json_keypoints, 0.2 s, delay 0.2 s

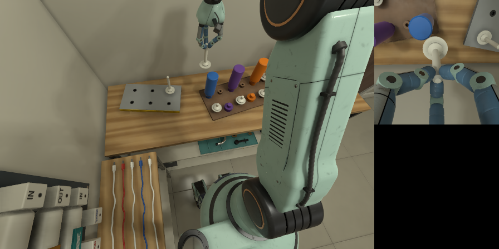R 543 -17 1109, 0 -1 -100, 58 82 0, 6, tips 0 -10 145, 11 6 146, -9 5 146. Base. Head -14 64. Camera 32 195 1507, 42 -11 -90, -25 -97 0
{"arm": {"points": [543.3, -16.7, 1228.5, 535.9, -27.9, 1108.6, 550.8, -6.8, 1108.5], "thumb": [0.0, -10.1, 145.5], "index": [10.7, 5.7, 146.2], "middle": [-9.0, 5.4, 146.1]}, "base": [0.0, 0.0, 0.000], "head": [-0.251, 1.119]}

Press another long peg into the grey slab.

{"arm": {"points": [567.0, 82.3, 1217.9, 552.3, 64.3, 1097.8, 581.9, 101.5, 1098.0], "thumb": [0.0, 14.7, 128.6], "index": [-22.0, -11.9, 117.8], "middle": [23.1, -13.5, 117.0]}}
